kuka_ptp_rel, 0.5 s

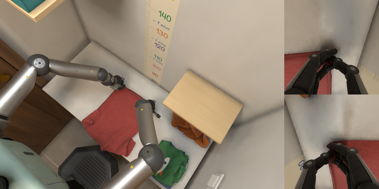R joints 91 17 -122 73 -47 -9 -32, 698 -130 31, 37 0 -93, -93 0 -37, 0, tips 0 -3 142, 23 1 144, 0 13 148, -23 2 144. L joints 92 17 -125 73 -45 -8 -31, 698 129 31, 37 -1 -93, 93 -1 37, 0, tips 0 4 144, 23 6 143, 0 -12 150, -23 5 143. Torso joints 743. Base. Camera 382 -292 1176, 28 21 -94, 62 -78 1

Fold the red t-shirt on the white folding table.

R: PTP_REL {A1 -0.31, A2 -0.40, A3 -0.08, A4 -1.04, A5 0.14, A6 0.53, A7 -0.37}
R: GRIP(0.3)
L: PTP_REL {A1 -0.33, A2 -0.38, A3 -0.07, A4 -1.04, A5 0.13, A6 0.54, A7 -0.37}
SET_base({forward 9.7, left 0.0, turn_left 0.00})
